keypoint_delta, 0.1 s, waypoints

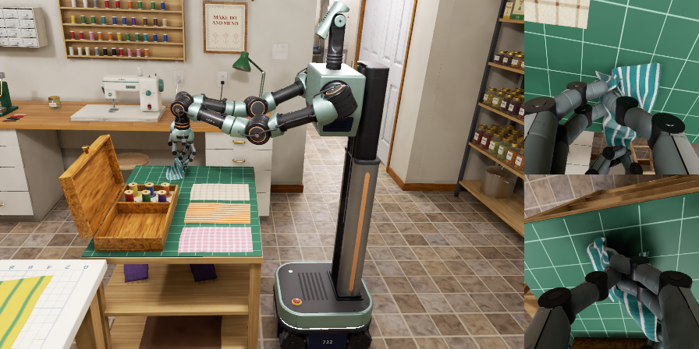R -348 643 1699, -13 98 -14, 99 12 -8, 0, tips 0 1 143, 12 7 145, -12 13 145. L -304 634 1598, -2 99 11, -98 0 -17, 0, tips 0 0 144, 12 -12 145, -12 -9 147. Base. Camera 1582, 1 40 92, 100 -3 0

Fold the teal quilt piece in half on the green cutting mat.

R506508501510501499510500499t500507496i500493496m500495498 L510517500513500503513498503t500492495i500505498m500511496 B501500500
